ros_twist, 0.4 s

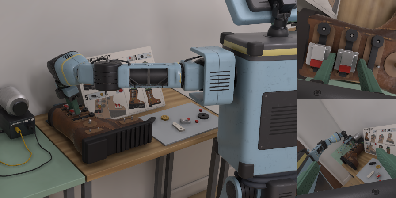R 343 -204 487, 12 99 -7, 93 -14 -35, 110. L 368 661 134, 9 -27 -96, -94 -34 1, 43. Base. Camera -1331 857 978, 87 -26 -42, -27 -96 5

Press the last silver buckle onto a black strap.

right_twist: {linear: {x: 0.000, y: 0.000, z: 0.000}, angular: {x: 0.00, y: 0.00, z: 0.00}}
right_gripper: {position: 0.110}
left_twist: {linear: {x: 0.002, y: -0.022, z: 0.063}, angular: {x: -0.01, y: 0.00, z: 0.00}}
left_gripper: {position: 0.053}
cmd_vel: {linear: {x: 0.000, y: 0.000}, angular: {z: 0.000}}
